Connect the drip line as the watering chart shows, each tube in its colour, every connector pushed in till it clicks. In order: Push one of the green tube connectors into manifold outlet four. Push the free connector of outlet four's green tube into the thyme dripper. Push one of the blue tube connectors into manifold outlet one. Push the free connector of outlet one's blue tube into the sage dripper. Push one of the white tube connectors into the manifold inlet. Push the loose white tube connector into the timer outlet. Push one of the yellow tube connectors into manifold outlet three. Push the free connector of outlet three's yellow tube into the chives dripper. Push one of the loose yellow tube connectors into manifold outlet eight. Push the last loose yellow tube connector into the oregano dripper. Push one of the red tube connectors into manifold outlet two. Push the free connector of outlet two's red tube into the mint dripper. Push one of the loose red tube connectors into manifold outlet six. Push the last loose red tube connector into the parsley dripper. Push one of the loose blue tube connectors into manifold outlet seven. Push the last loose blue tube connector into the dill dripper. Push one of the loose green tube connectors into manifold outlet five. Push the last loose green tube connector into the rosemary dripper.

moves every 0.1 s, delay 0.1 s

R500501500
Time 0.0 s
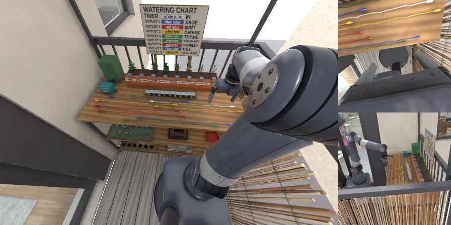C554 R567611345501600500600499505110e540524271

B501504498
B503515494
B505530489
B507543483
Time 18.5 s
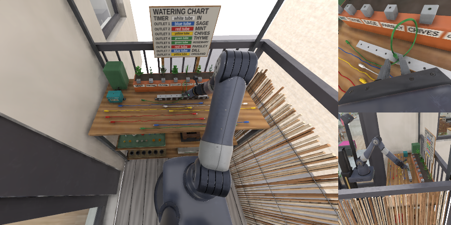C554 R529652404451570552578509562026e548546320

R468488485480519519500
R462490486477522521500
R460491487475523521500
R459490486474524521500
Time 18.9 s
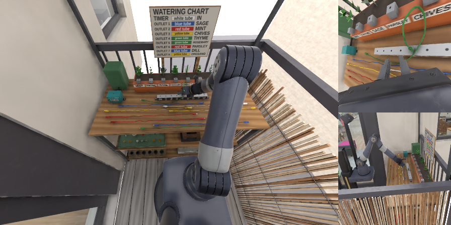C554 R513646397445571544583551522026e541542316

R459491487474523520500
R459492488473523520500
R460497493473523518500
R460503499472524517500
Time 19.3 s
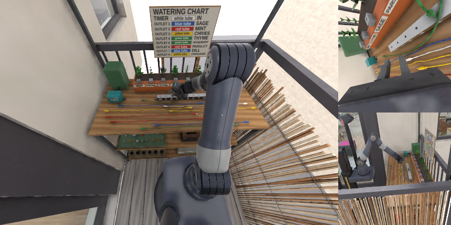C554 R495643392439570536564571470026e534541314

R461510505471524516500
R462514509470524515500
R462516511470523514500
R462516512470523513500
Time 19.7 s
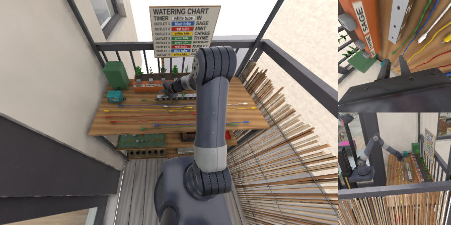C554 R480648395435571528534560428026e527548322

R463517513470524511500
R463518512469524510500
R465520509473521509500
R468524507476519507500
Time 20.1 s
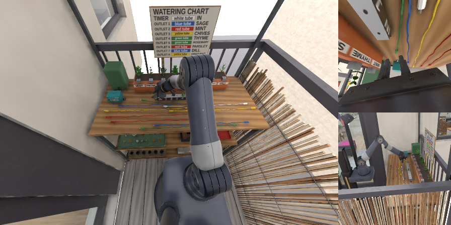C554 R462656401432571518493518402026e519559330

R477523504483513504500
R487518501491507502500
R494511500496504501500
R498504500
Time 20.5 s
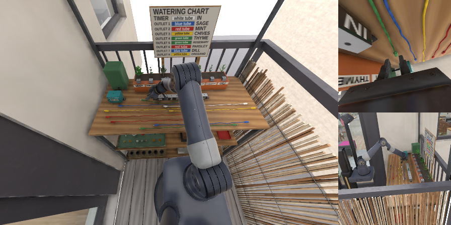C554 R455663402431571514480501402026e514566334

hold
hold
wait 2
R494504500500500500492
R486508501500501500500
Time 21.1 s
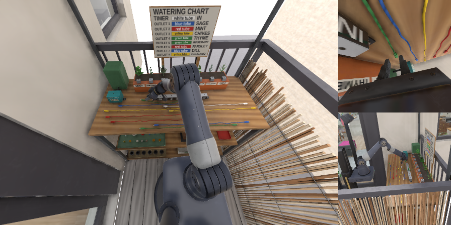C554 R455664402431571515479500402026e513567334

R482513501
R482514502500502501500
R489513501
R496509500
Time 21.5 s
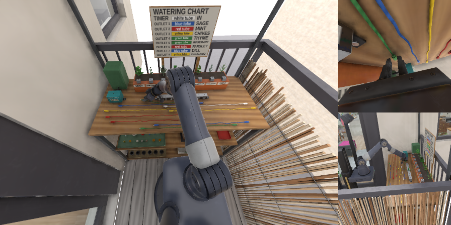C554 R447670403431571516477499403018e509571336

R500505500
hold
hold
R500502499500500499482
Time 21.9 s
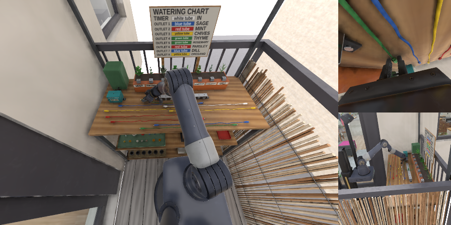C554 R447670403431570516477500403018e509572336

hold
R500502500500500500500
hold
hold
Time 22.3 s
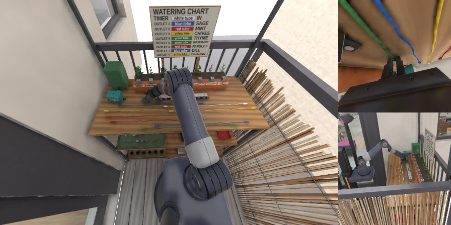C554 R447670403431571516477500403012e509572336

hold
R500489499499500497500
R500476499498499493500
R501466503497499488500
R503467506496500485500
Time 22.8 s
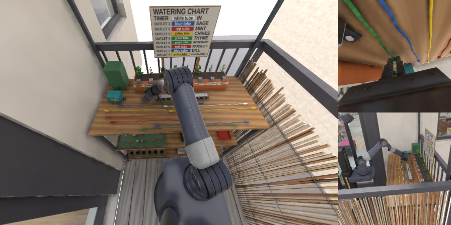C554 R447662403439578514478500402012e508567333

R503479505498500489500
R502494502
hold
hold
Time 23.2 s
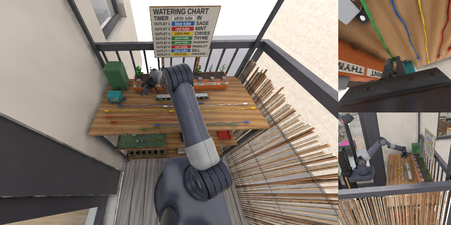C554 R448656405447584512478500402012e508565331

R502496500499497497500
R502491499499493493500
R503483499498487488500
R505477499498482483500
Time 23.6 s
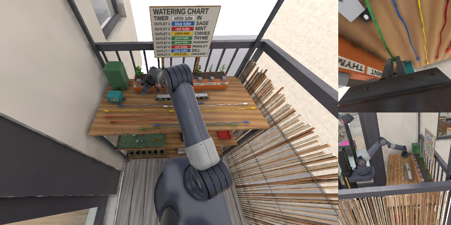C554 R448653405452587508485500401012e506566331

R507473499500480479500
R507471499501479478500
R508471499503478478500
R508472499504478478500
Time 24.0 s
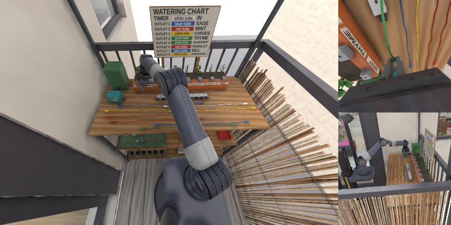C554 R451641405480598498515501401012e500572332

R507471499506478478500
R507472499508478479500
R508471499510477480500
R508470500512477480500
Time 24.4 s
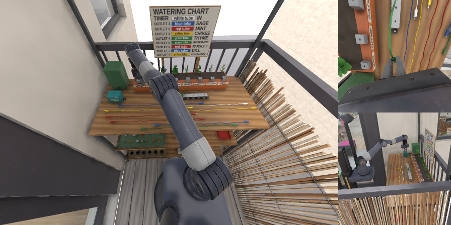C554 R455628405511599507546501411012e493573329

R508470499513478481500
R507471500514479483500
R508471506515479485500
R508471514515480487500
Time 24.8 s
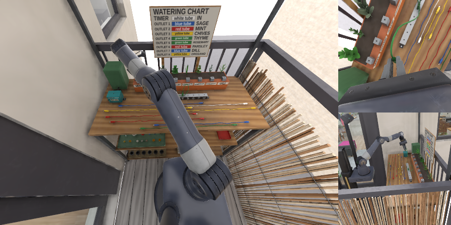C554 R459614406532587537575500434012e492560319

R509472532513485490500
R508475547512488492500
R508492551509492494500
R507510544507494496500
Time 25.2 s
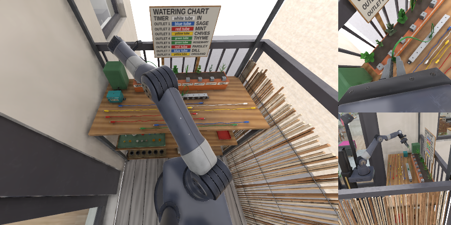C554 R462604423534575556586500449012e492565323

R505535531505496498500
R503552520504497499500
R501558512
R501551507501499500500
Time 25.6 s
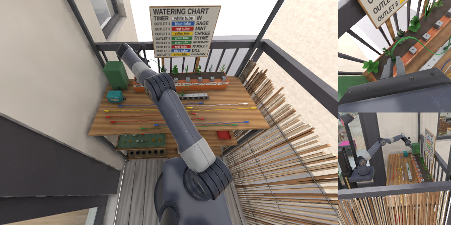C554 R463623433533571562588500453012e491574328

R501536504501499500500
R501521501
R501509499
hold
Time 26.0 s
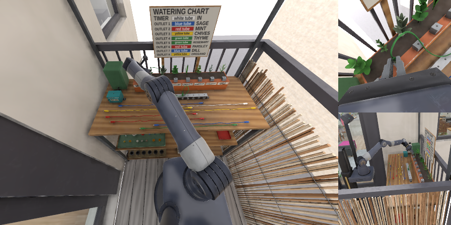C554 R463633435533571563589500453012e491577329

hold
hold
hold
R501504499
R502508498
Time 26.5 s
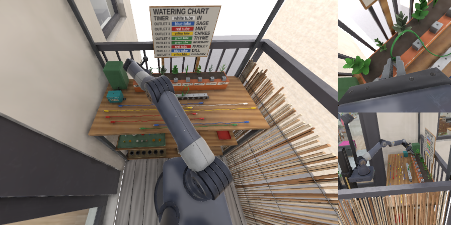C554 R463634434533571563588500453012e491577329

R502508498
R502506499
R501506500
R501507500
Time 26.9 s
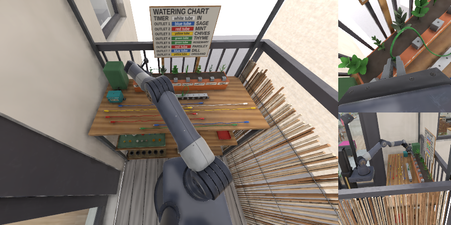C554 R464637434533571563588500453012e491577330

R500508499
R500510499
R500512499
R501513499
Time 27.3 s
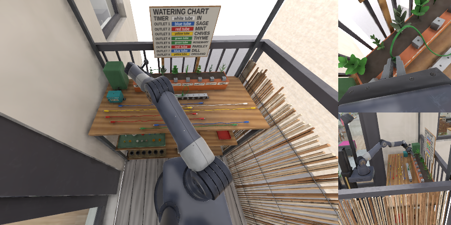C554 R463638434533570564588500453012e490578330

hold
R501508500
R500504499
R500500499
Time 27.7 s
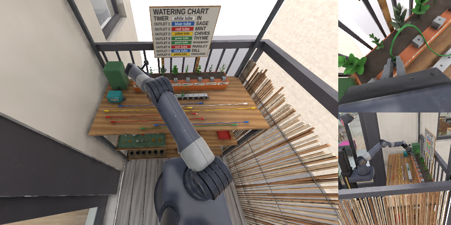C554 R464639434533570563588500453012e490578330

R500499499
hold
hold
R500499499500500500515
R500499499500500500508
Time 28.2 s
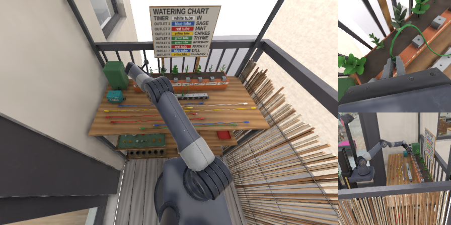C554 R464639434533571563588500453012e490578330

hold
hold
R500499497500499500506
R498494494
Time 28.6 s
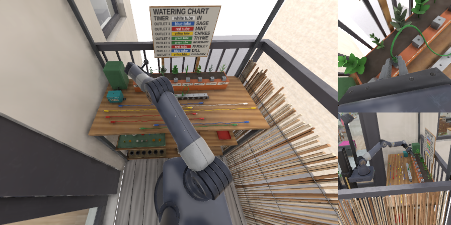C554 R463638434533571563589500454021e490577329

R497488487498498497500
R498484479495496494500
R508486471491491488500
R525494466485485480500
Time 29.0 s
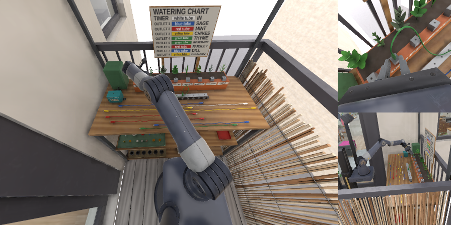C554 R463633427534571561591492459026e491569325

R540504464479480475500
R550510462474477472500
R555513461470475472500
R556514461468474473500
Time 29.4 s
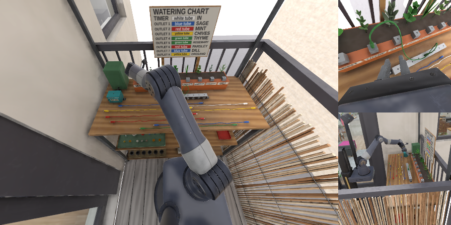C554 R480635412545574549586450497026e498556319

R556514462467473476500
R555515464466474479500
R558516471466475481500
R560518482468477484500
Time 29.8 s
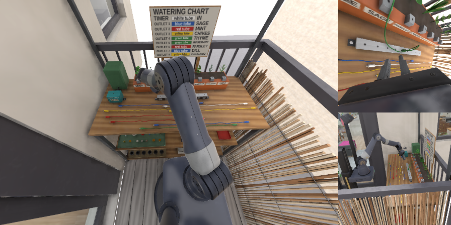C554 R503640396555577532555438556026e507549317

R561521493471479488500
R563523502472480491500
R563524507474481493500
R561524508475482494500
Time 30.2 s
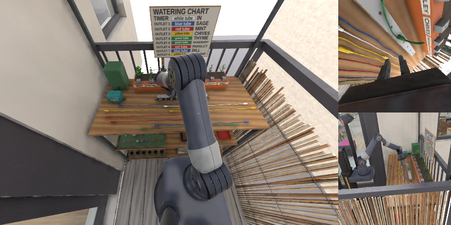C554 R533651395561578515519467593026e517553324

R556525505477484495500
R547527501480486496500
R535525499485489498500
R520519497492494499500
